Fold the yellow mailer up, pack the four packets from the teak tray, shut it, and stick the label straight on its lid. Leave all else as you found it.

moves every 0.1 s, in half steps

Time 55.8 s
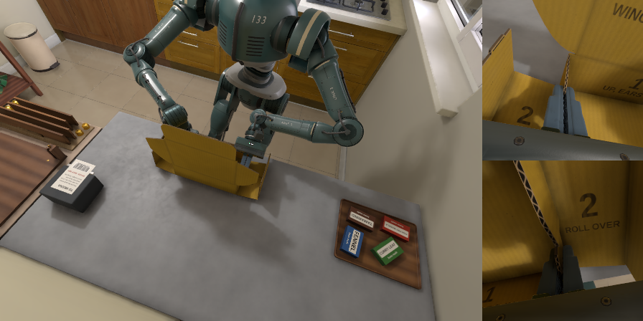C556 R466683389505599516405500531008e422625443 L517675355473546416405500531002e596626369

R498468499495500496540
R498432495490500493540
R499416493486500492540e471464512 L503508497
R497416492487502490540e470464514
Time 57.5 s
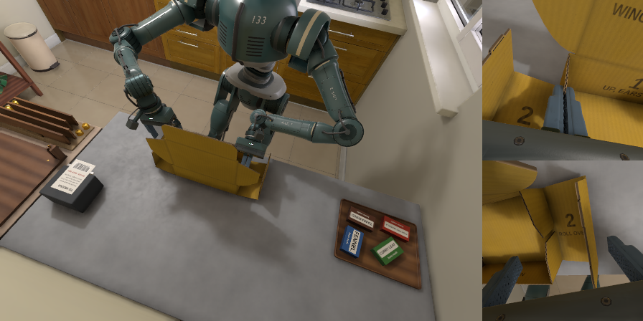C556 R452664383524597492408526529110e409620456 L518675355473546416405500530002e596627369

R508576497493500482500
R512570497492500479500
R516558494494500478500
R518532493495500481500e506520511
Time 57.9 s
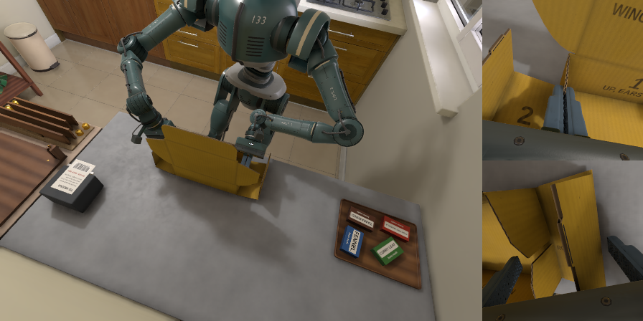C556 R454678383537592488412539527110e410630461 L518675355473546416405500530002e596627369

R520506493494500482500
R516484494495500487500
R510472496496500490500
R520458493498500490500
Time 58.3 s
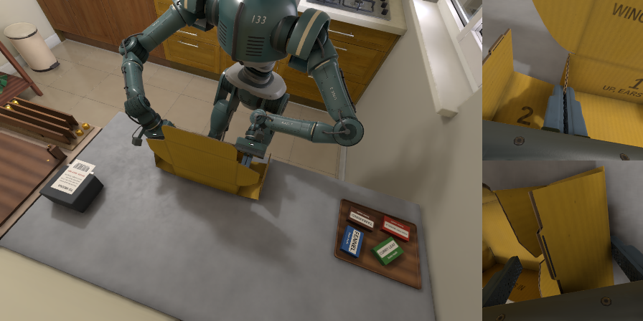C556 R458679381548587485417550525110e410630462 L518675355473546416405500530002e597626369

R530452491497500492500
R538454488498500495500
R541460485
R543468486
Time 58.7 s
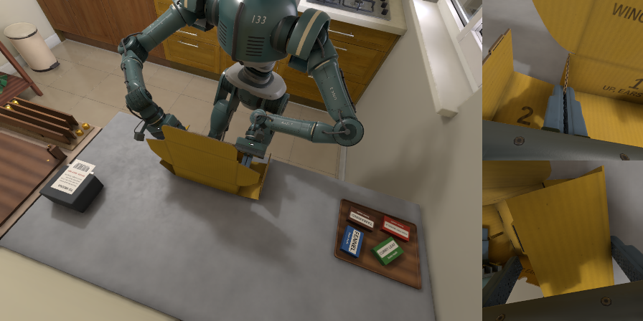C556 R464668379551584483420554525110e411629459 L518675355473546415405500530002e597626369

R538478488501500498485
R528488490
R518496493500500500465
R505500498
